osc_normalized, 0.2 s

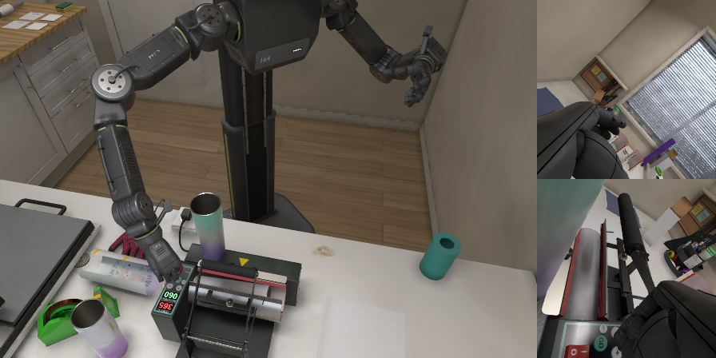R 457 -545 195, -8 0 -100, 98 19 -7, 0, tips 18 37 68, 15 39 104, 5 37 62, -9 34 55, -19 32 50. L 499 78 553, -19 -98 -2, -98 19 9, 81, tips 13 10 103, 18 -89 104, 3 -89 105, -11 -90 102, -24 -88 86. Camera 995 -604 994, -61 38 -70, 54 84 0

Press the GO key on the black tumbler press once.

[-0.002, 0.001, -0.046, 0.000, 0.000, 0.000, 1.00, 0.000, 0.000, 0.000, 0.000, 0.000, 0.000, 0.000, 0.000, 0.000, 0.000, 0.000, 0.000, 0.000, 0.000, 0.000, 0.000, 0.000, 0.000, 0.000, 0.000, 0.000, -1.00, 0.000, 0.000, 0.000, 0.000, 0.000, 0.000, 0.000, 0.000, 0.000, 0.000, 0.000, 0.000, 0.000, 0.000, 0.000]
